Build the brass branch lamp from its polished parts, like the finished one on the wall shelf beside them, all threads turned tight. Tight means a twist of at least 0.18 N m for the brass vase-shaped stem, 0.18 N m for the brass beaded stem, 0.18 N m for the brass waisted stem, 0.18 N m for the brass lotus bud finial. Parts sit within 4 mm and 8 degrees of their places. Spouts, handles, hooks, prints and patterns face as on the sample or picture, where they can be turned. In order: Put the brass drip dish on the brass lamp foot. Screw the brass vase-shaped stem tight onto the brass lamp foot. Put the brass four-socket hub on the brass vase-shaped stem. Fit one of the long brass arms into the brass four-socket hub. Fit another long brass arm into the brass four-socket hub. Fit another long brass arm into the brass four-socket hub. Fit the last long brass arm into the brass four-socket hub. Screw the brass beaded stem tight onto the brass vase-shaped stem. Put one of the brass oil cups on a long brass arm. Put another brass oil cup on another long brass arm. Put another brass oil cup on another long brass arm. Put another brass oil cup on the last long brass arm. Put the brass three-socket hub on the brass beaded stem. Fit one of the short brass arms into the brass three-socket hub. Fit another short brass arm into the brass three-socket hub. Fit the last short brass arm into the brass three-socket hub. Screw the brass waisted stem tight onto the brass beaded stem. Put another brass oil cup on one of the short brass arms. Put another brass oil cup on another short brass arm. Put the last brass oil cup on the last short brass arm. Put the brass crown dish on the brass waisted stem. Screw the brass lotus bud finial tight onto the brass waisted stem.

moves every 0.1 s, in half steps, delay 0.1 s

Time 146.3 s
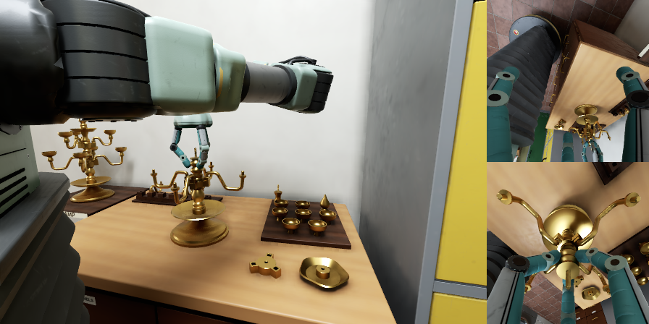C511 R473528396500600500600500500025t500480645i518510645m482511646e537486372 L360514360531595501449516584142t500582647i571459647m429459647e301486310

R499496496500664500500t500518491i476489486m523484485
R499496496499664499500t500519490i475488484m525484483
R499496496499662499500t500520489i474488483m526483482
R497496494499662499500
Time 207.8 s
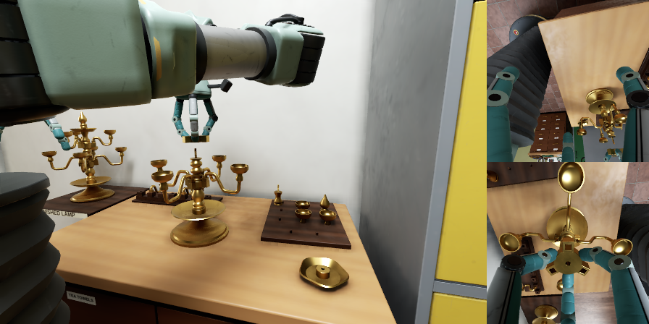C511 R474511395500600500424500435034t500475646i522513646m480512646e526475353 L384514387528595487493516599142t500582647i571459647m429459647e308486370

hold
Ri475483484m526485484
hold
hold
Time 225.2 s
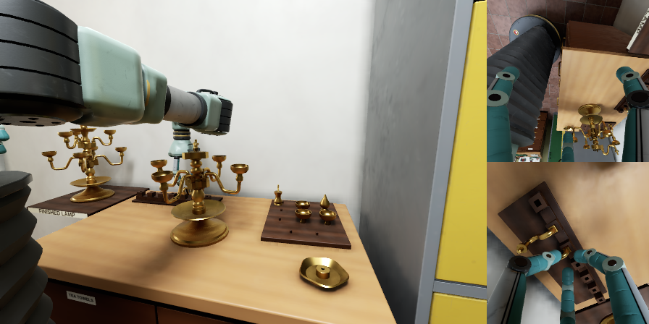C511 R449555451496600497403496475022t500480647i516509647m483509646e486498391 L355514378530595495467516593142t500582647i571459647m429459647e287486341

Re494460505
Re491456508
Re488456508
R500496497
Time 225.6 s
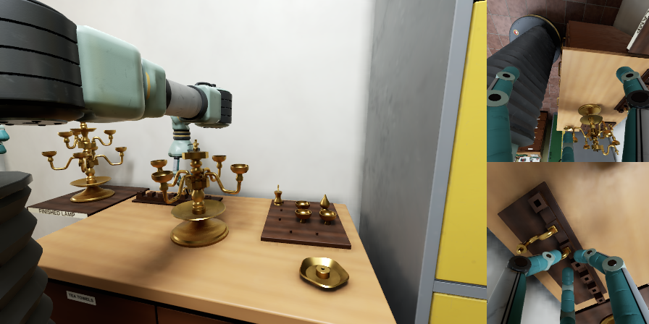C511 R449555451497600497403496475022t500480647i516509647m483509646e486493391 L355514378530595495467515593142t500582647i571459647m429459647e287486341

hold
hold
Re479446506 Le500502503
Re473436509
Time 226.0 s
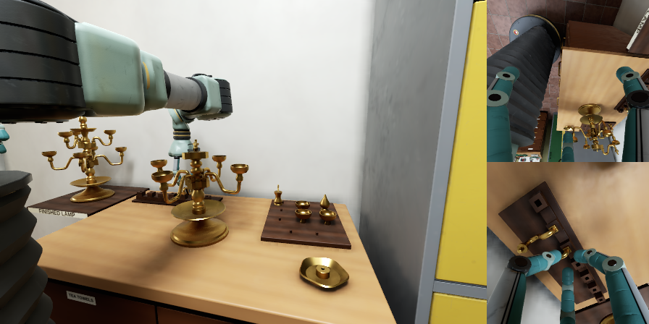C511 R449555451496600497403496475022t500480647i516509647m483509646e486489391 L355513378530595495467515593142t500582647i571459647m429459647e287486341

Re469424507
Re469440507
hold
hold
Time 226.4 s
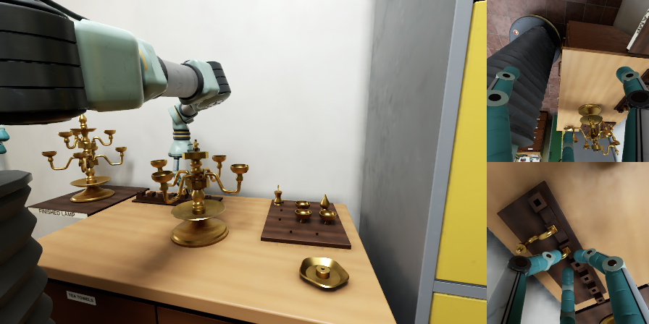C511 R449555451496600497403496474022t500480647i516509647m483509646e484479391 L355514378530595495467515593142t500582647i571459647m429459647e287487341

hold
hold
hold
hold
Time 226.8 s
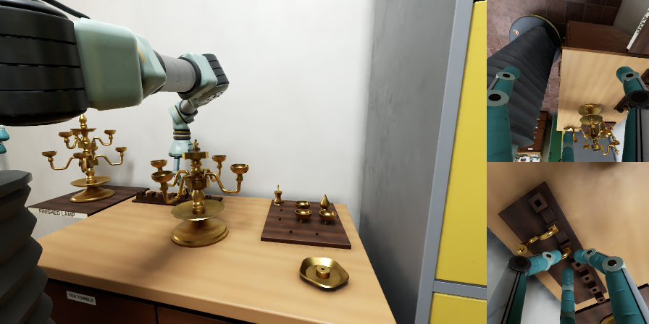C511 R449555451496600497403496475022t500480647i516509647m483509646e483477391 L355514378530595495467515593142t500582647i571459647m429459647e287487341

R499502496500502500500
R499510496
R500524497500504500500
R500536497
R500538497
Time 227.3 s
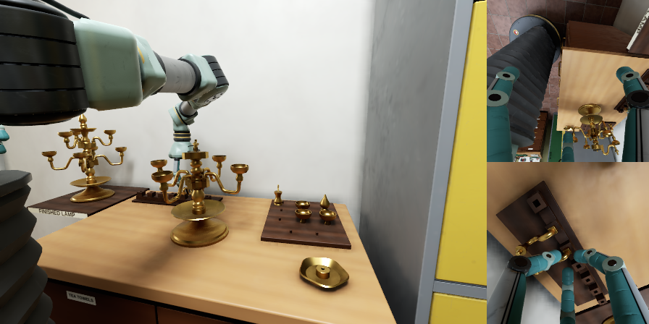C511 R449557451496600497403496476022t500480647i516509647m483509646e482477392 L355514378530595495467515593142t500582647i571459647m429459647e287487341

R497532497t500504500i496498500m503498500
R497520497t500505500m504498500
Rt500505500i495498500m504498500
Rt500505500i495497500m504498500
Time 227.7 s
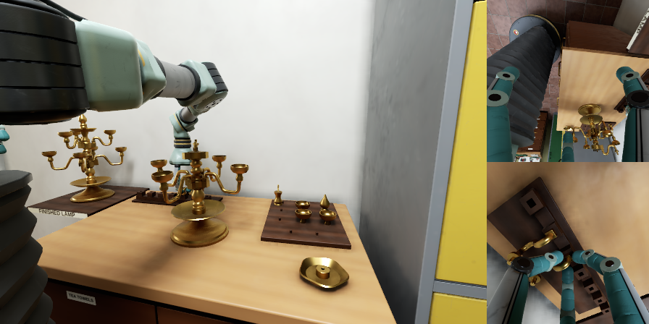C511 R449562451496600497403496477015t500484647i513508647m486508646e482481392 L355514378530595495467516593142t500582647i571459647m429459647e287487341

Rt500505500i495497500m504498500
Rt500502500m504498500
Rt500505497i493496496m507496496
hold
Rt500507497i492495496m508495496
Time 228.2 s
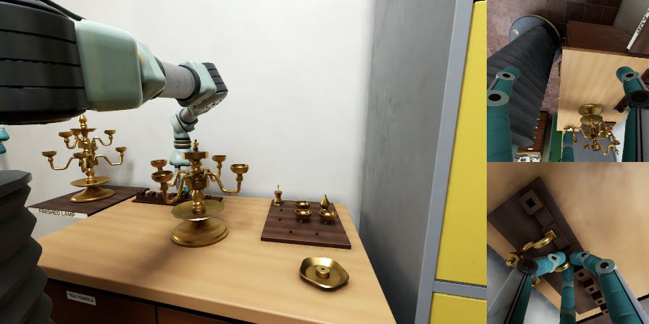C511 R449562451496600497403496477008t500488647i509506647m489506647e482481392 L355513378530595495467515593142t500582647i571459647m429459647e287487341

R500494497i495497498
R500488497t500508497i495497498m508494496
R502470493500496500500t500508496i494496496m509493494
R503446489501490501500t500509496i493495496m510492494
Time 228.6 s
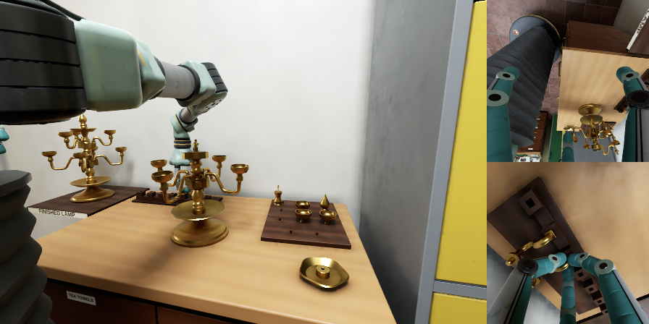C511 R449562451496600497403496477005t500489646i507504646m490506647e482481392 L355514378530595495467515593142t500582647i571459647m429459647e287487341

R507410472503470500500t500510495i492495495m511491492
R513382452503446500500e539420472
R521358429503416500500t500509495i493496496m510492493
R528346406501392499500e572408445
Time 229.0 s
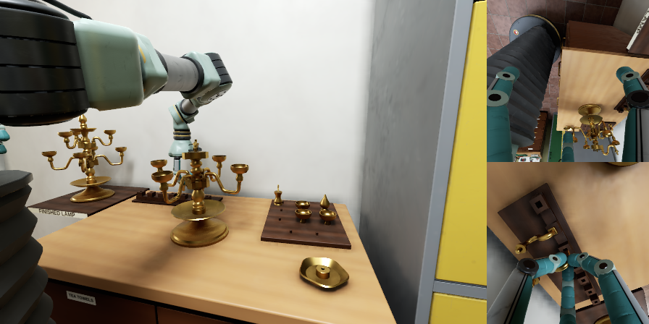C511 R450552449496600497406496466004t500489646i507504645m490506646e486474390 L355514378530595495467516593142t500582647i571459647m429459647e287487341

R533342394501376499500t500510495i492495495m511491493e579416435
R534342387501366499500t500511495i491494495m513490492e578420428
R536352383500360500500t500512494i490494494m513489491e575436428
R536366380500356500500e569446428
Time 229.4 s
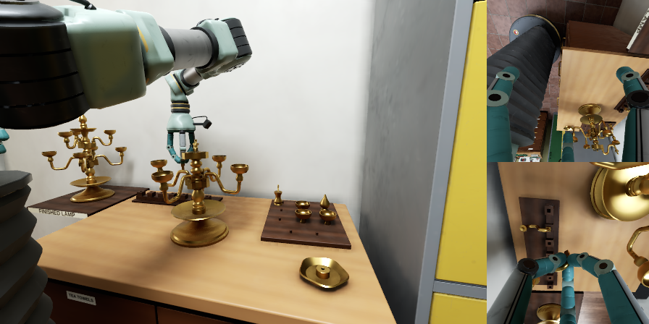C511 R454530435498600497440497420004t500489646i506504645m490506646e498461380 L355513378531595495467515593142t500582647i571459647m429459647e287487341

R536390377499352499500t500511495i491495495m512490492
R538414376497350500500t500510495i492495495m511490492e566480433
R536438374496348498500i493495496e565494435
R538454376494348500500t500509495i494496496m510491493e563506439
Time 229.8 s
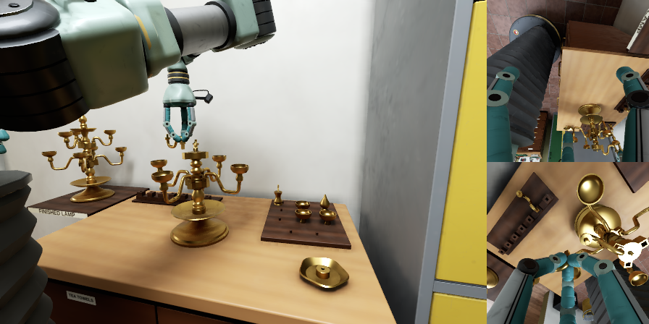C511 R460512418501600497511497401004t500489647i506504646m490506646e510453369 L355514378531595495467516593142t500582647i571459647m429459647e287487341

R534470381494354500500e557514444
R533484391494366500500i495496497m509491493e552518450
R525500412494394500500e540522463
R517514436494422500500i494496497m510490493
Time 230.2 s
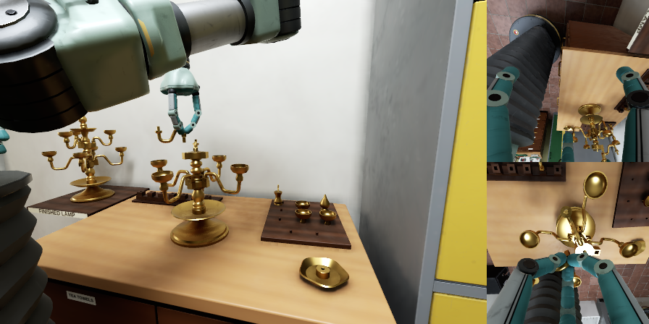C511 R466507400504600497576495435004t500489647i507504646m490505646e520455359 L355513378530595495467516593142t500582647i571459647m429459647e287487341

R510518461497454500500t499510495i493496496m511490492
R505516479t499511494m511489492
hold
Ri494496496
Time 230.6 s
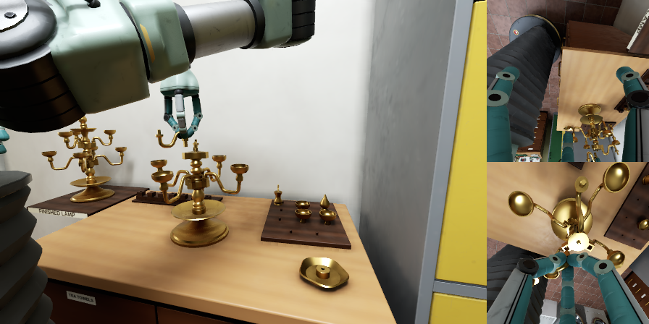C511 R468509392505600497593494464004t500489647i506504646m490505646e524458355 L355514378530595495467516593142t500582647i571459647m429459647e287487341

R499500496499498499500
hold
hold
R497496497500500500500
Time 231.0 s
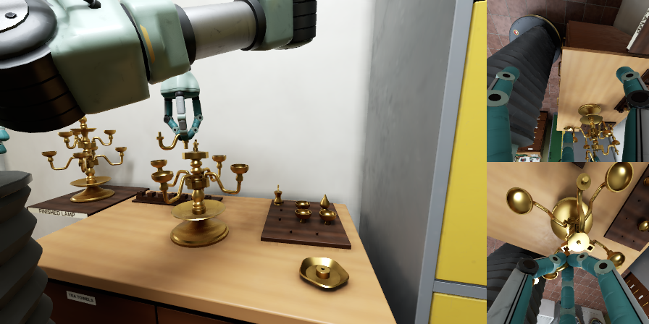C511 R469510392505600496594494465004t500489646i506504645m490505646e524459355 L355514378530595495467515593142t500582647i571459647m429459647e287487341

Rt499511494i494495496m512489491
hold
hold
R497498497500498500500
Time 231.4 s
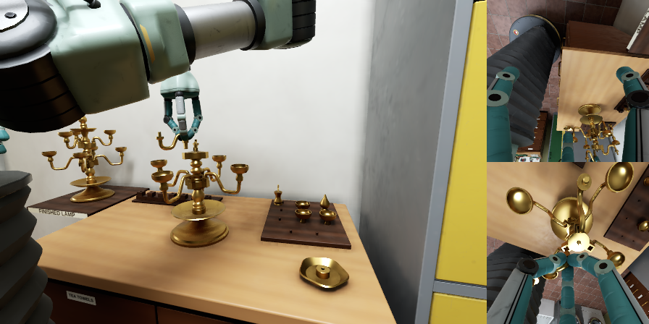C511 R468510392505600496594494465004t500489646i506504645m490505646e524459355 L355514378530595495467515593142t500582647i571459647m429459647e287487341

Rt499512494m512488491
R497502500500496500500t499512494i494496497
R497506500500496500500t499512494
R499510499t499512494
R499516496
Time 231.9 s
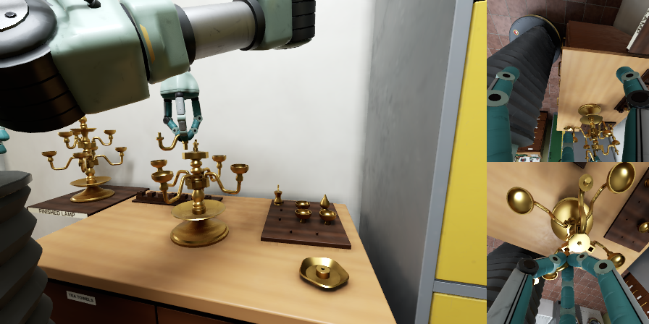C511 R468510392505600496594494467004t500489647i506504646m490505646e524459356 L355514378530595495467515593142t500582647i571459647m429459647e287487341

R499520496t499511494i495496497
R499522496t499511494i496497498
R499520496t499511494m511489492
R499516496t499511494i497497498
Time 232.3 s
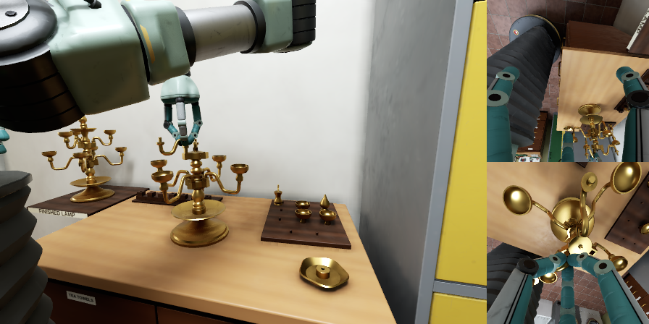C511 R468514392505600496594494468004t500489647i506504646m490505646e524460356 L355514378530595495467515593142t500582647i571459647m429459647e287487341

Rt499511494
Rt499511494
Rt499511494
hold
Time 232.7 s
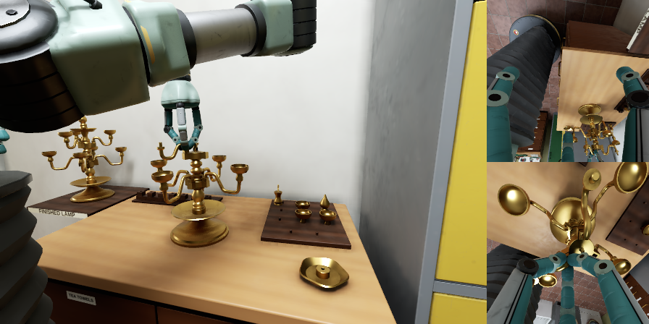C511 R468516392505600496594494468004t500489646i507504646m490505646e524461356 L355514378530595495467515593142t500582647i571459647m429459647e287487341

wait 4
R499496499500498500500t499510494m511490492
Rt500505498i499499499m505495497
Rt500499500i501500500m499500500
Rt500498500i502501500m498501500
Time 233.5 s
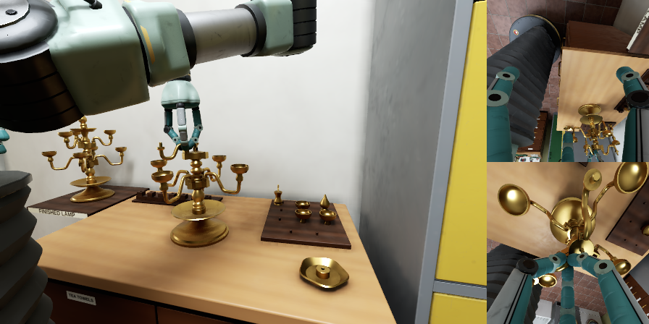C511 R468516392505600496595494468004t500489646i507504646m490505646e524461356 L355514378530595495467515593142t500582647i571459647m429459647e287487341

R499494496t500497500i502501500m498501500
R499488496t500501499i500501500m501500499
R499472499500502500500t500498500i502501500m499501500
R497452506t500495500i507504501m495503500
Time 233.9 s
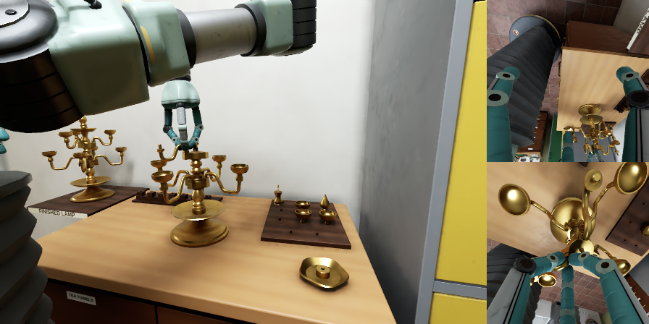C511 R468516392505600496595494468009t500486647i508505646m488507647e524461356 L355514378530595495467515593142t500582647i571459647m429459647e287487341

R495436524501508501500t500494500i508504501m494503500
R491432549501514501500m496502500
R485448587501522501500m499501500
R480476622501530501500
